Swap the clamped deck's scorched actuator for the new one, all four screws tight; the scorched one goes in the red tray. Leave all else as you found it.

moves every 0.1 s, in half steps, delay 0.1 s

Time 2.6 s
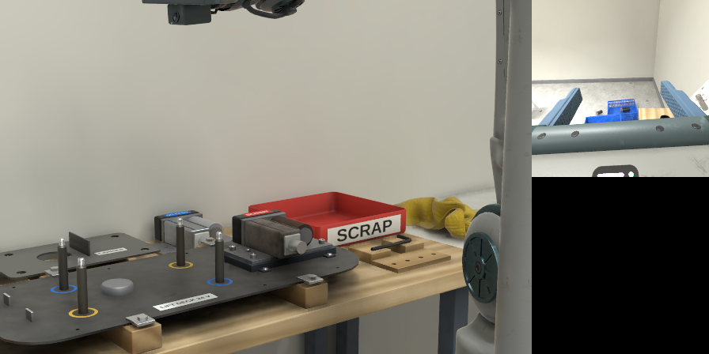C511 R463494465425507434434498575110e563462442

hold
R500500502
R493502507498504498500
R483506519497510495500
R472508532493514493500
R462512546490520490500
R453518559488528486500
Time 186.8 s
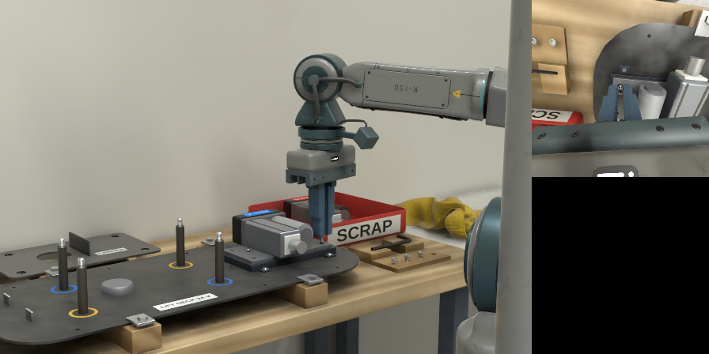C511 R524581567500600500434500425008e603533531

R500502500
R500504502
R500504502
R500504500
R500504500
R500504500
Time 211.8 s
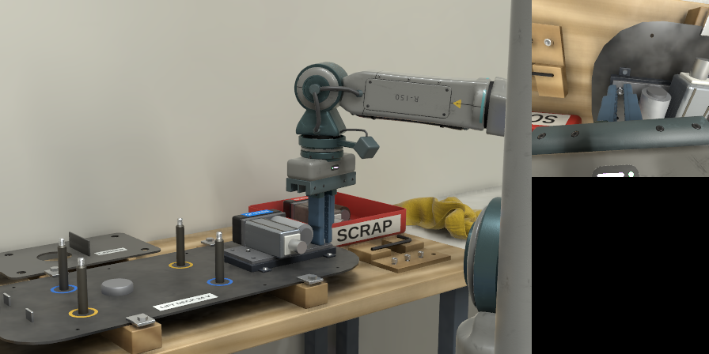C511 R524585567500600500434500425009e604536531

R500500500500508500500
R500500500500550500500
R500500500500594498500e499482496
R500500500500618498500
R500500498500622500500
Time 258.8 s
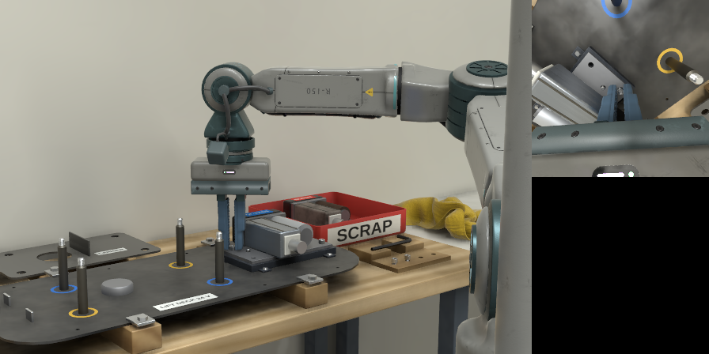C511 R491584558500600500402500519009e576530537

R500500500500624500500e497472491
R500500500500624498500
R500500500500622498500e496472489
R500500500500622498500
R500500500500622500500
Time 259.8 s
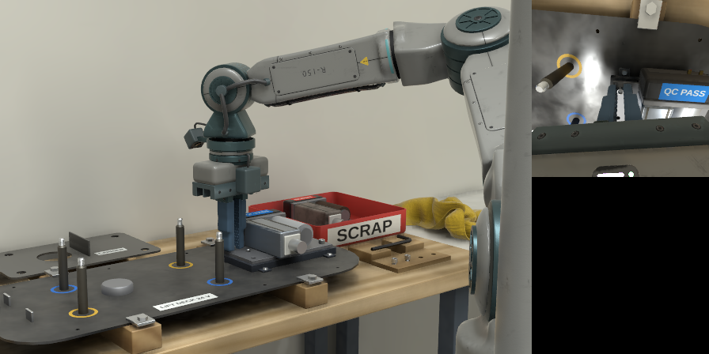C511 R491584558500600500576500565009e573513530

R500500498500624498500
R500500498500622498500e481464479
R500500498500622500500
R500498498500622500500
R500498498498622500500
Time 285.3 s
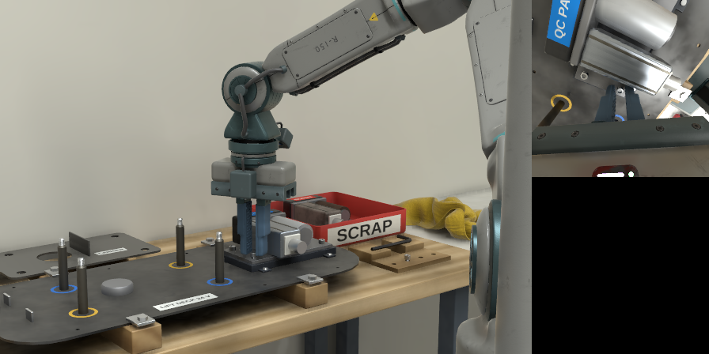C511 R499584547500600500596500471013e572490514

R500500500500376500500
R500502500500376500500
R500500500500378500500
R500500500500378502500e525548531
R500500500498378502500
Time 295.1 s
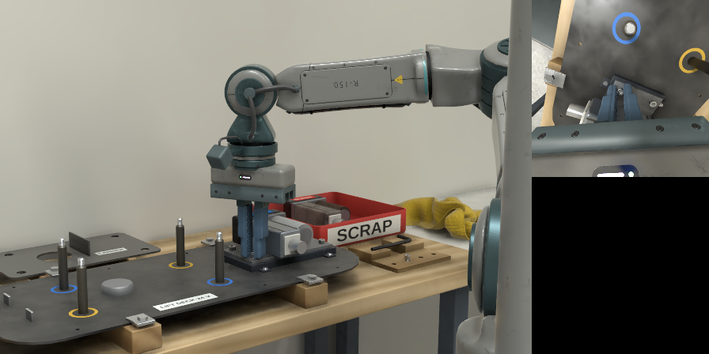C511 R499584547500600500414500551009e586522533

R502500500500624498500
R502500500500624498500
R502500498500624498500e489456480
R502500498500622500500
R502498498500622500500
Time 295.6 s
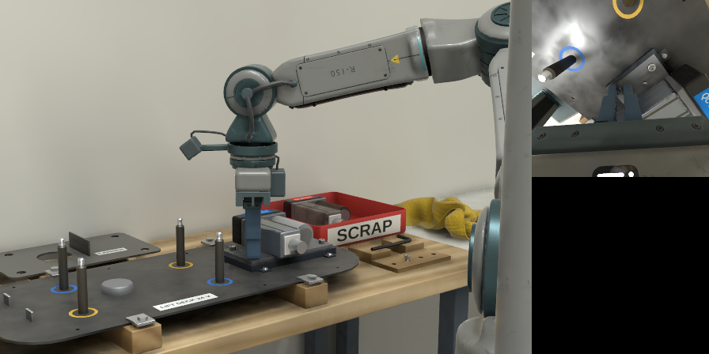C511 R499584547500600500509500600009e583511528

R502498498500622498500e480456474
R502498498498624498500
R502498498498624498500
R502498498500622498500
R502498498500622498500e473458469
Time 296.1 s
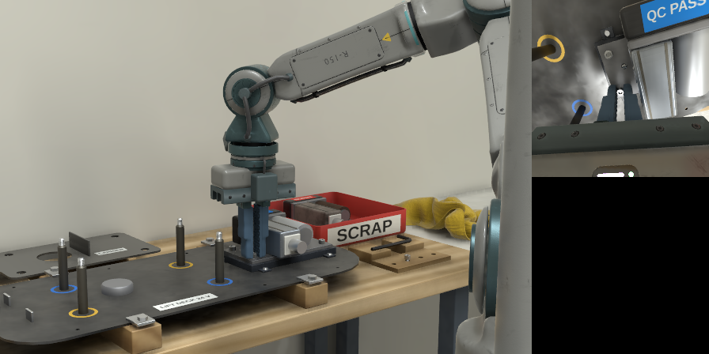C511 R499585547500600500594500535009e578499521

R502498498500624498500
R502498498500624500500
R502498498500622500500
R502498498498622498500
R502498498498622498500e467474470
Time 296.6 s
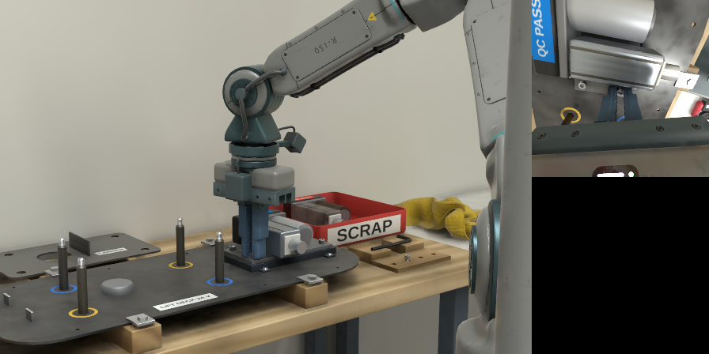C511 R499585547499600500572501431009e571488512

R502498498500622498500
R502498498500570500500
R502498498500474500500
R502498498498404500510
R502498498500378498504e535530534
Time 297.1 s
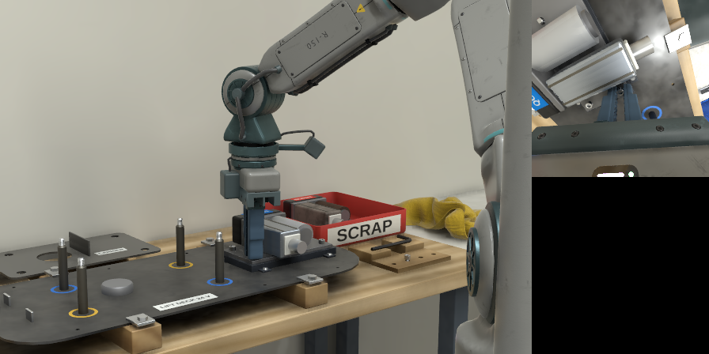C511 R499585547499600500536500407009e565484507

R502498498500374500500
R500500500500376500500
R498500500500378500500
R498500500500376500500e530542536
R500500500500376500500
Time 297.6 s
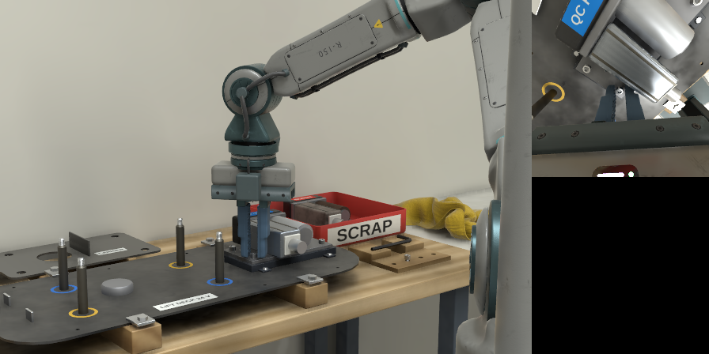C511 R499584547500600500600500493013e574492515

R500502500500378500500
R500500500500378500500e525546531
R500500500500378500500
R502500500500378500500
R500500500500376500500e518548527
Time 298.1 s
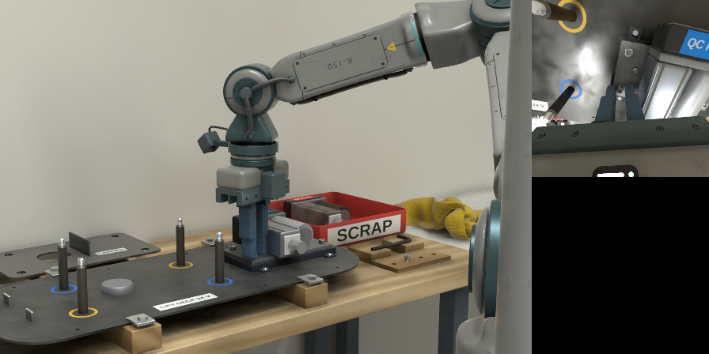C511 R499584547500600500550500587012e581504524

R500502500498376500500
R500502500498378500500
R500500500500378502500
R500500500500376502500e511546520
R500500500500376500500
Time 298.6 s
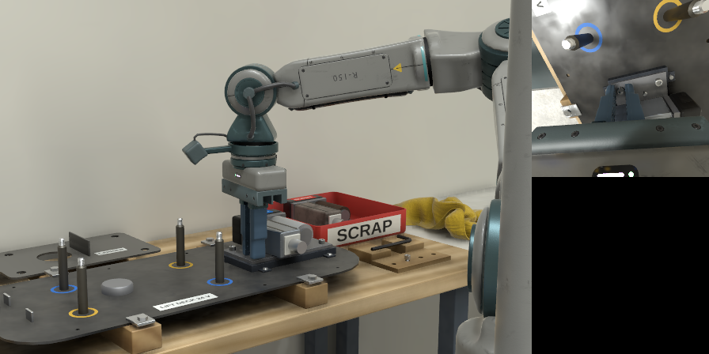C511 R499584547500600500443500582013e585516530

R500500500500378500500
R500500500500378500500e503542517
R500500500500378500500
R498502500500376500500
R500500500500376500500e498536512
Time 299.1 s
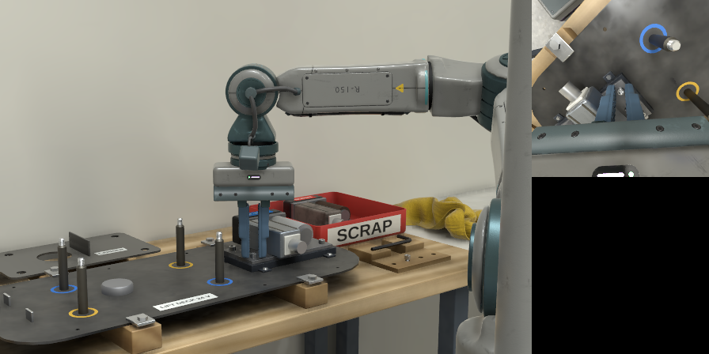C511 R499584547500600500401500485013e586527535

R500500500500378500500
R500500500500378500500e498534510
R500500500500430500487
R500500500500526500500
R500500500500596500500
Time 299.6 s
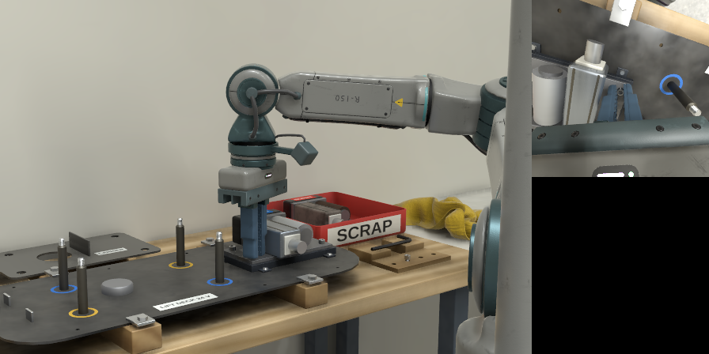C511 R499584548500600500446500416009e586535537

R500502500500620500500e502470490
R500502500500624498500
R500500500500624498500e498468489
R502500500500624500500
R502500500500622500500
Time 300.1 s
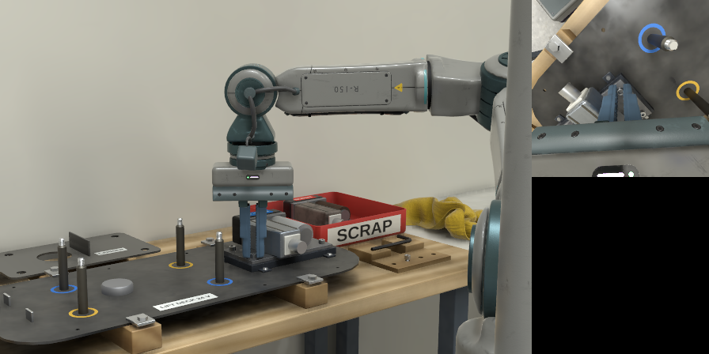C511 R499584547500600500400500509008e586526534

R502500500500622498500e496462485
R502500500500624498500
R502500500500624498500
R502500500500624498500e491456480
R504500501500622498500
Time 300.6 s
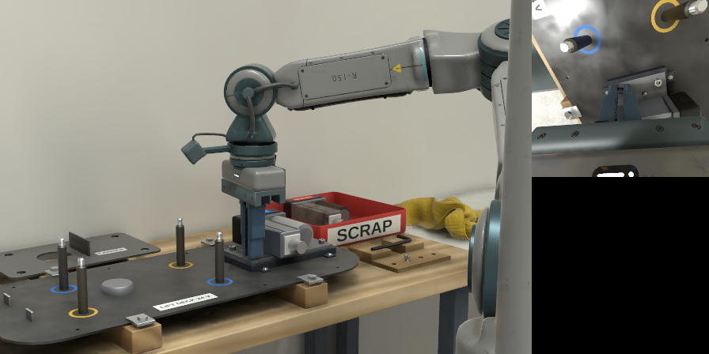C511 R499584547500600500465500594008e584516530

R504500499500622498500
R504500499500624498500e486456475
R504500499500624498500
R502500498498622498500
R502500498498622498500
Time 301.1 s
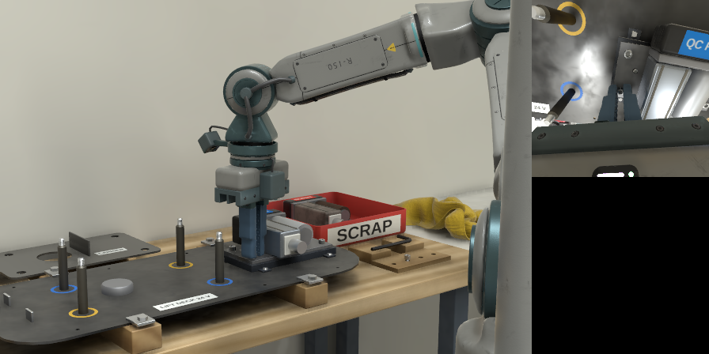C511 R499584548500600500569500572008e581505524

R502500498500624498500e476456472
R503500496500624498500
R503500496500622498500
R503500496500622500500
R502500498498622500500e469466468
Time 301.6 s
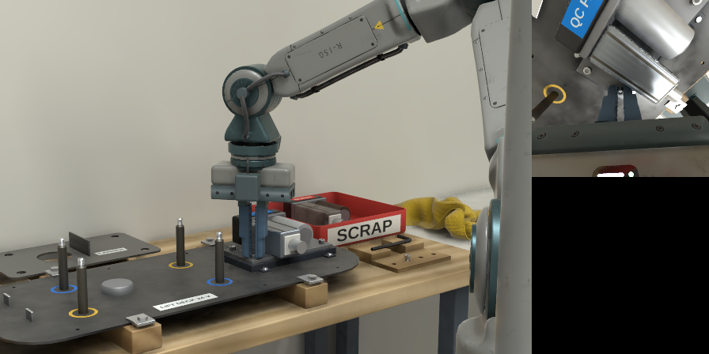C511 R499584548500600500595500469008e574493516

R502498498498622500500
R500498498498622498500
R500498498500624498500e465474470
R500498498500596498500
R500498498500548500500
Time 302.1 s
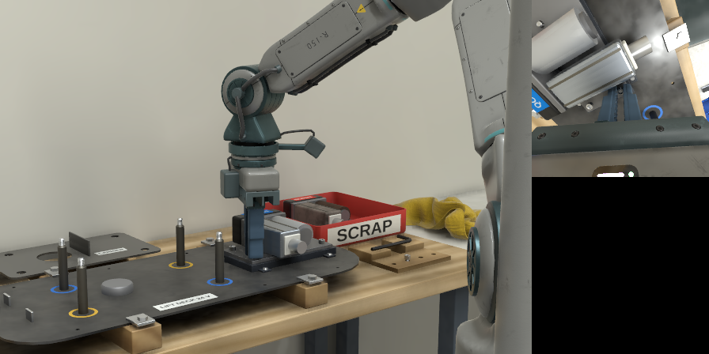C511 R499585547500600500515500401008e566484508

hold
hold
R500498498500500500510
R500498500500500500508
R500496500
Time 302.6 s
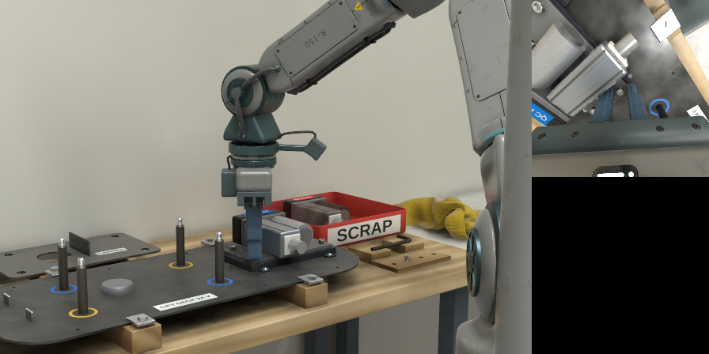C511 R499584547500600500503500400018e564483506

R500484500500490500500
R500464500500476500500
R502434500500456500500
R506416503500438500500
R524420512500422500500
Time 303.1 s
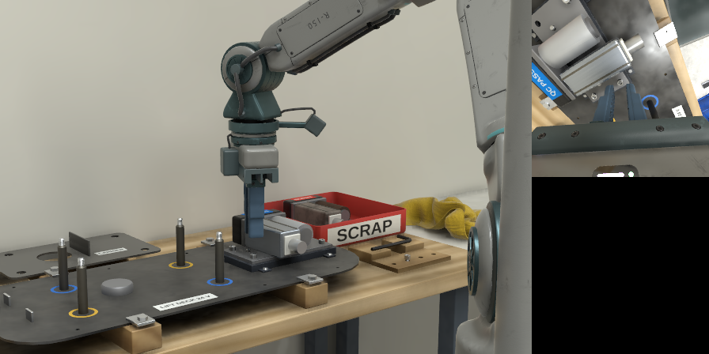C511 R499574547500600500526500404016e566482504

R547442524498410500500e555504501
R573468539498400500500e573518514
R591490548500392500500e586530521
R601500552500388500500e592538522
R603502552500388500500e590544521
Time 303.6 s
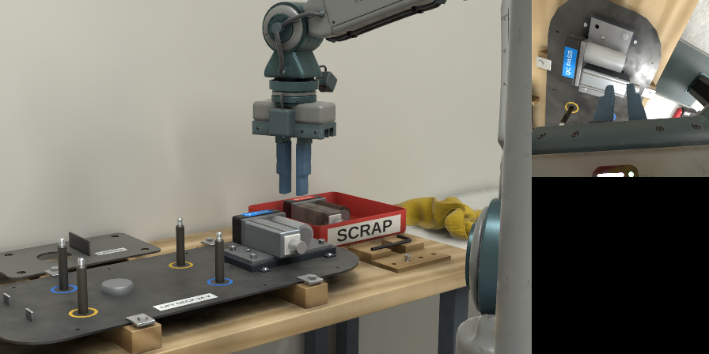C511 R516564556500600500591500459016e582484505

R603502552500388500500e586550519
R601504552500388500500e582554516
R593518548500396500500e574558517
R584538543500404500500e566562519
R569564536500416500500e557566520
